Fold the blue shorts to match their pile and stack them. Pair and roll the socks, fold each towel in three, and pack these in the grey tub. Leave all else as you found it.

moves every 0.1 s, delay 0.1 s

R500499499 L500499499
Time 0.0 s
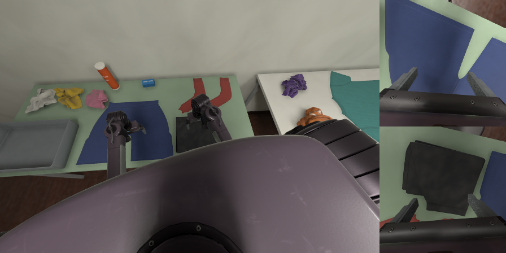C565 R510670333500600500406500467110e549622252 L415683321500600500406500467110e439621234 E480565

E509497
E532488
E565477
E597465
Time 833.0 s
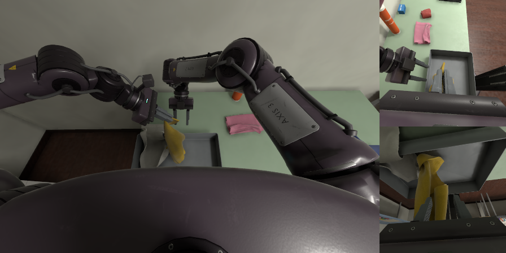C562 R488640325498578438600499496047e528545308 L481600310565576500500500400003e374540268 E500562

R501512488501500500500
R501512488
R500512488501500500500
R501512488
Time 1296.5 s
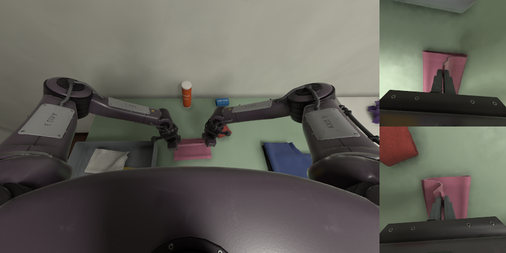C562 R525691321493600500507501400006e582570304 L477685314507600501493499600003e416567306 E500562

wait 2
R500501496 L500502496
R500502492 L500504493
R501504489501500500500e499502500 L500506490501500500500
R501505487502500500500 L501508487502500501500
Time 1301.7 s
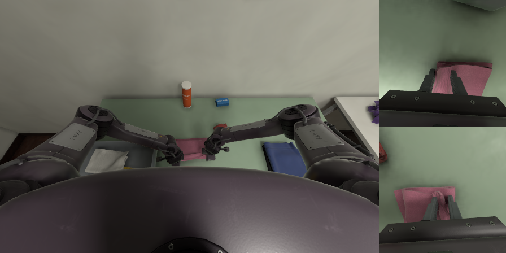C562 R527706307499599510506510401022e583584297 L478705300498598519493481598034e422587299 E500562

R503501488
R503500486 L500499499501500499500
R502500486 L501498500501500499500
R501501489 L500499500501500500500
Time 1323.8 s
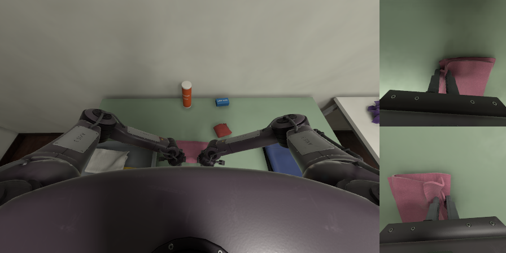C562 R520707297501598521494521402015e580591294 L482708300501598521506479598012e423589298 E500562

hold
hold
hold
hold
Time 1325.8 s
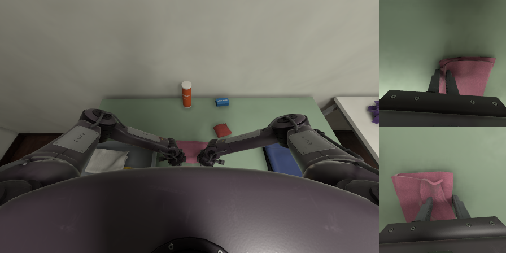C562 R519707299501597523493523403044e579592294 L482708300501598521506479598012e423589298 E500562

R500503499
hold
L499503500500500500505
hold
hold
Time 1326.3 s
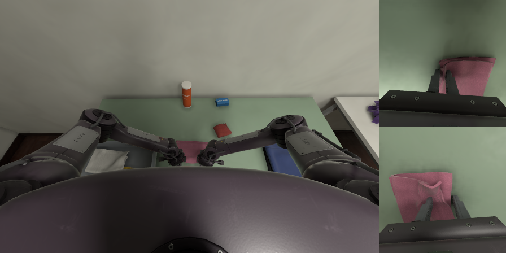C562 R519708299502597523493523403044e579592293 L482708300501598521506479598012e423590298 E500562

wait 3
R501502502503500500495
R501502504506499500500
R501503505505500500500
hold
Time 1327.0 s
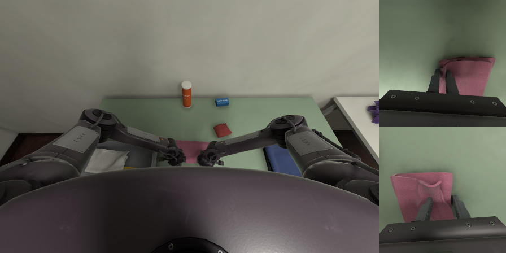C562 R519708299501596527494527404044e579592294 L482708300501598521506479598011e423590299 E500562

hold
R501503506503500500495
hold
R501503503502500500497
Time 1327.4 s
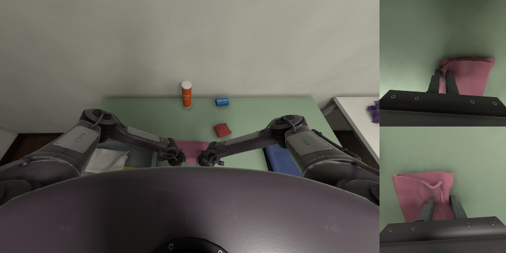C562 R520708299501596527494527404035e579592294 L482708300501598521506479598011e423590299 E500562

hold
hold
hold
R501503506506501499495
R501503510511501499500
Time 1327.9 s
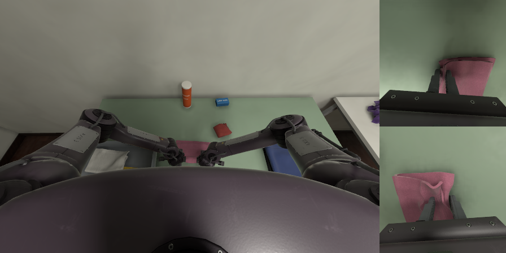C562 R520708300502596528494528404029e579592294 L482708300502598521506479598011e423590299 E500562

R500503509509501499495
hold
R500504506502500500500
L499502499500501501505
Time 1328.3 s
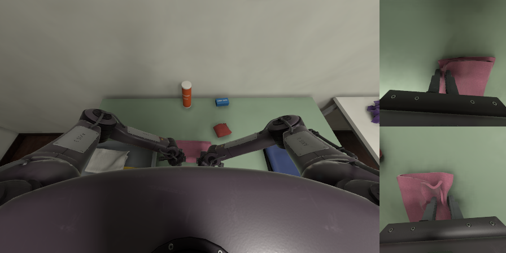C562 R520708301503593535494536407025e578592294 L482708301501598521506479598008e423590299 E500562

hold
L499502500499500500500
hold
hold
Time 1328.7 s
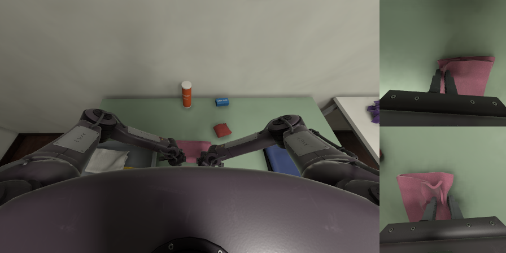C562 R520708301503594535494535407025e578592294 L482708301501598521507479598006e423590299 E500562

L499503499500500500505
hold
hold
R500505509507501500495
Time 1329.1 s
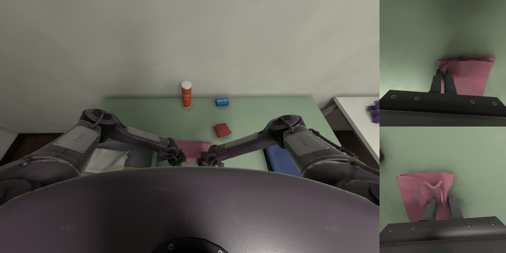C562 R520708301503594535494535407025e578592294 L482708301501598522506478597006e423590299 E500562

R499505511511501500500
R499506512510501500500
L499503499499501500505
R500506514504501500495
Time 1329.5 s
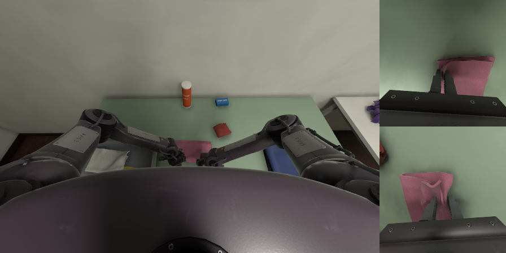C562 R519708302503590542495543410022e576593296 L482708301501598522506478597006e423590300 E500562

hold
L499502500
hold
hold
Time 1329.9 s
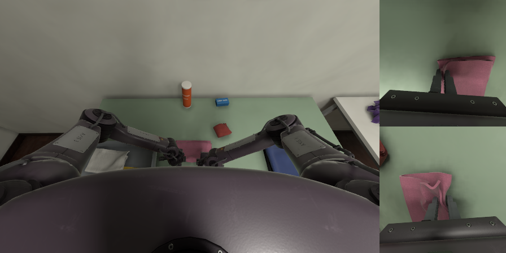C562 R520708302503590543495543410019e576593295 L482708301502598521507479597006e423589299 E500562

R499506509503501500494
R499506510
R499505507503501501495
R499505508
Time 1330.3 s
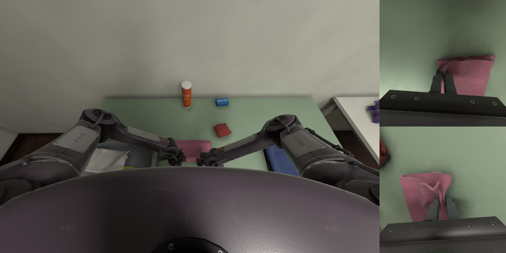C562 R520708303503590544494544410013e576593295 L482708301502598521507479597006e423589299 E500562

R499504508502501500496
R499504508502501500500
R500504505
hold
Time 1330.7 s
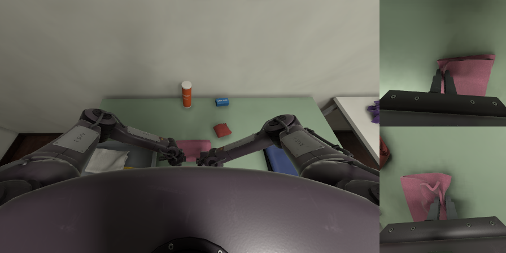C562 R520708304503589545493545411012e575593295 L482708300502598521507479597006e423589299 E500562

R500504505502500500496
hold
hold
hold
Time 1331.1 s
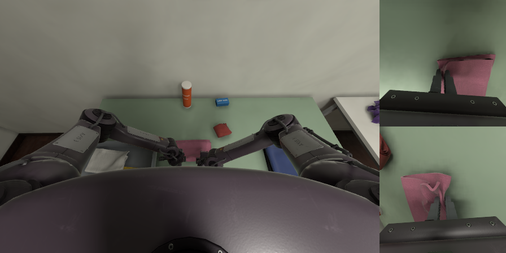C562 R519708304503589546493546412011e575593295 L482708300502598521507479597006e423589299 E500562

L499502500500500501510
L499501500500499501508
L499500500
L499500500
L499499500
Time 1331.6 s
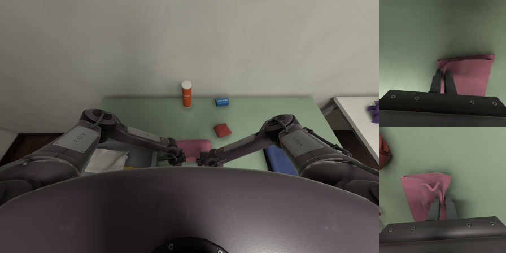C562 R519708304503589546493546412011e575593295 L482708300501598521506479598015e423590299 E500562

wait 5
L500501500
hold
hold
hold
L499499500500500500530
L499498500
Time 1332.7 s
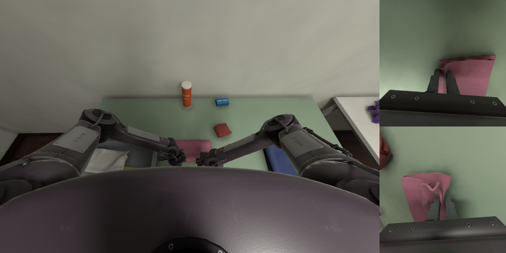C562 R519708304503589546493546412011e575593295 L482708300501598521506479598014e423589299 E500562

L499497501
L499496501
L499496500501500499500
L499497500
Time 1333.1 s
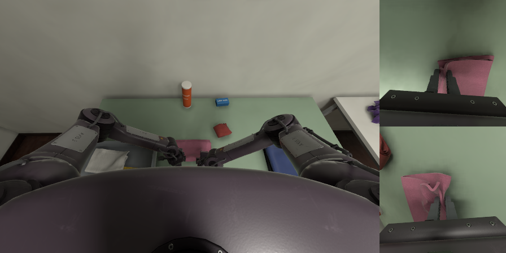C562 R519708304503589546493546412011e575593295 L481706301501598521506479597029e422588299 E500562

hold
hold
hold
L500501499500500500506
L500503500499500500500
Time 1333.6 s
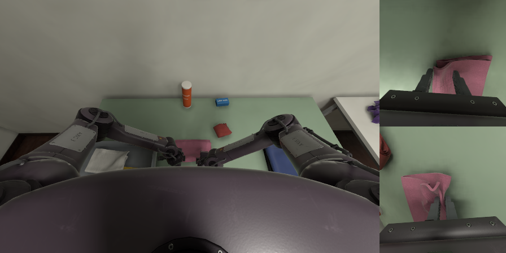C562 R519708304503589546493546412011e575593295 L481706301502598522506478597044e421588299 E500562

L501505500
L501506500499500501500
L500505500499500501500
L500503501499500500500
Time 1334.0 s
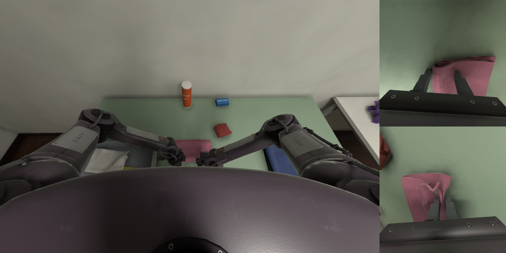C562 R519708304503589546493546412011e575593295 L481708301501598520506480598050e423590298 E500562

L500502501
hold
hold
L501502504503500500495
L501502507506500499500
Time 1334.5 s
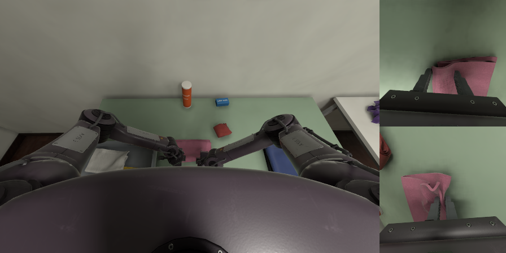C562 R519708304503589546493546412011e575593295 L481708301501598520506480598050e423590299 E500562

L501503508505500499500
hold
R500504503499500501497 L500503505502500500495
hold
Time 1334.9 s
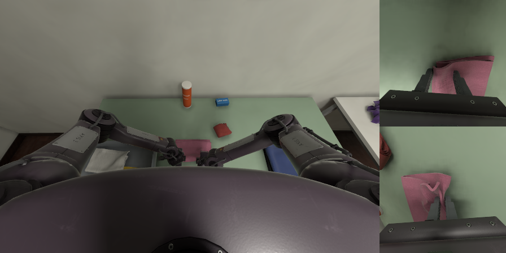C562 R520708305503589546493547412011e575593296 L482708303502597523507476597041e423590299 E500562

R500504503500500500500 L500503502502500500496
hold
L500502501
hold
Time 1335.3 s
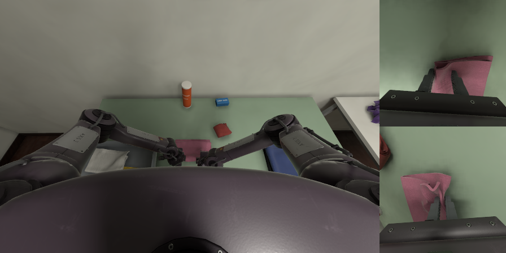C562 R519708304503589546493546411011e575593295 L482708303501597525507475597037e423590299 E500562

hold
L500503504505499499495
L500503507509499499500e496506494
R501504502501500500497 L500503506507500499495e496506494
hold
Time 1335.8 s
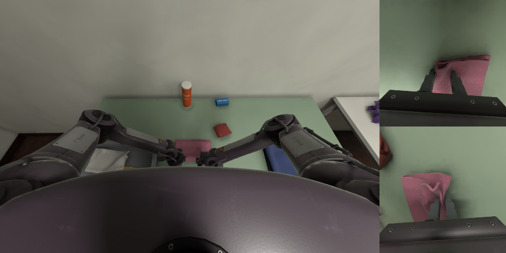C562 R519708305503589546493546412011e575593296 L482708304502595531506469595028e421591297 E500562

R501504502499500500497 L500503505502499500497
hold
hold
L500503505
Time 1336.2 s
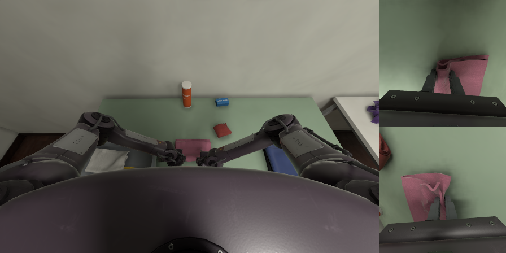C562 R520708305503589546493546412011e575593296 L482708304502595532506468595027e421591297 E500562

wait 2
L500504509507500499495
L500504513511500499500e504503499
L500505513509499499500e503504498
R500504502500500500497 L500505514506499499500
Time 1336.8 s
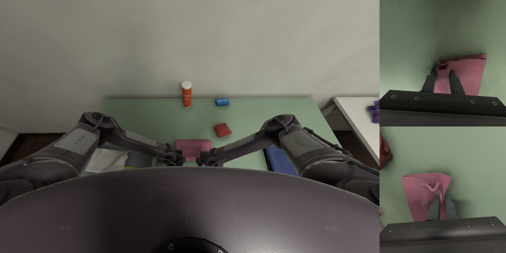C562 R520709306503589546493547412011e575593296 L482708304503592538507462592028e421592298 E500562

R500504502500500500497
L501505506502500500495
hold
hold
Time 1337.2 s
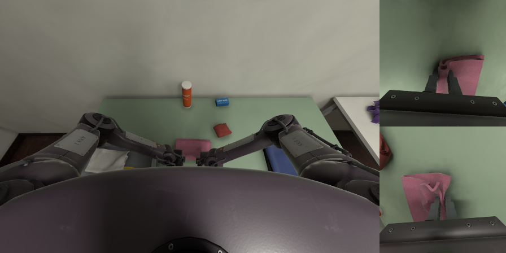C562 R519709305503588546493547412011e575593295 L482708306502591540506459591020e422592297 E500562

hold
hold
L501505503501500499494
Le500503498
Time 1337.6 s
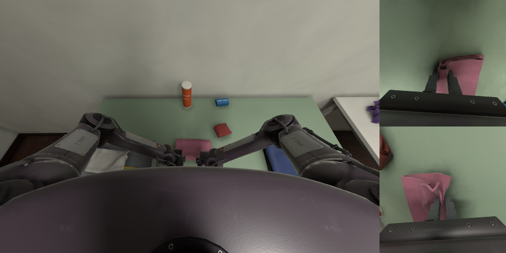C562 R520709305503588547493547412011e575593296 L482708306503591541506459591017e422592297 E500562

R501504502 L500504502501500500494
hold
hold
L500504501e497504496
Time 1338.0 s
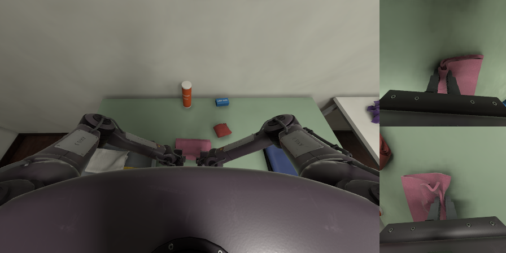C562 R519708305503588547493547412011e575593295 L482708307503591542506458591015e421592296 E500562

Re495499502 L500504501500500499495e496504495
L500503500499500499504
hold
hold
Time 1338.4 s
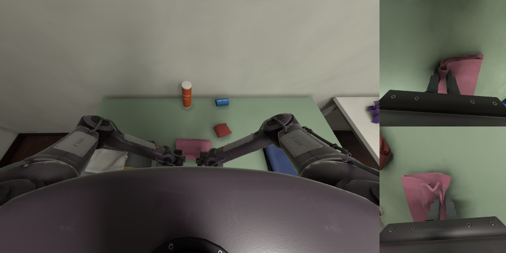C562 R520709305503588547493547412011e574593296 L482708307503591542506458591014e420593295 E500562

hold
hold
R501501502498499500500 L500501499498500500500
R501498503496499500500 L500497499496500501500
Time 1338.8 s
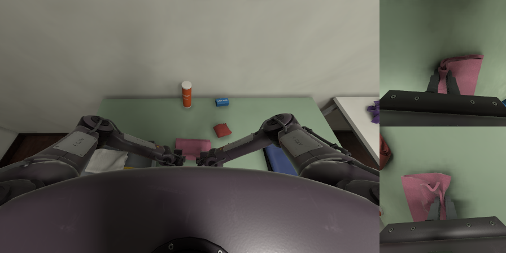C562 R519708305503589546493546411010e575592296 L482708306503591541506458591014e420593295 E500562

R501495502494500500497 L499494500494500501504
R501491501493500500497 L499491499494500501504
R500489500493499500500 L500489499494500501500
R500488500494499500500 L500488499494500500500
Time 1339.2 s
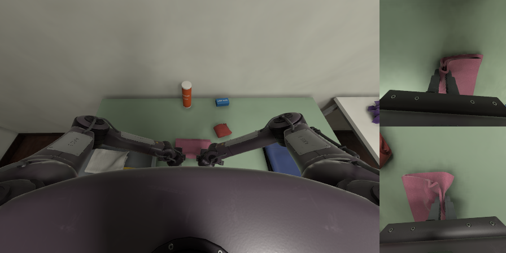C562 R520705305502593537494537407009e579590294 L482704306502594533506467594011e416592293 E500562

R500488501494499500500 L500489500495500500504
R500489502494500501497 L500489501495500500500
R500489503494500501500 L501489502495500500500
R501489503495500501500 L500489503495500500500
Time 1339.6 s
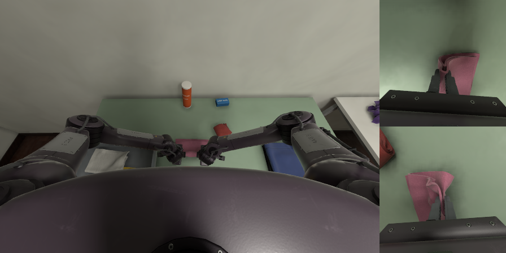C562 R520700306501596528494528404007e583588294 L482700307502597526506474596011e414590293 E500562

R500489504495499501500 L501489504495501500500
R500490504495499501500 L500489504496501500500
R500490505495500501500 L500490505496500500500
R500489505495500501500 L500490506496500499500
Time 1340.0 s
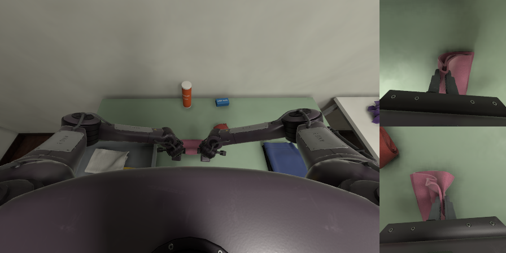C562 R520695308499598521494521402007e585585295 L482695309503598519507481598011e413589294 E500562

R501489506495500501500 L500489506496500499500
R501490506495500501500 L500490506496500499500
R500493504 L501492505
R500495503498500501500 L501495503499500499500
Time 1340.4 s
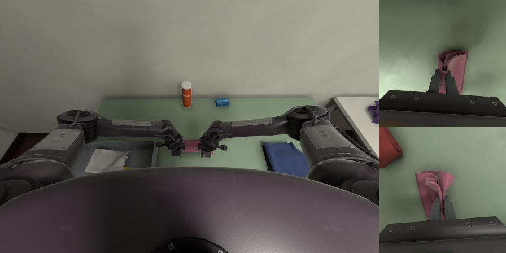C562 R520691311498599515494515401007e586583296 L482691312504599514507486599011e412586295 E500562

R500497501 L500497501
L500499500500500500500
hold
hold
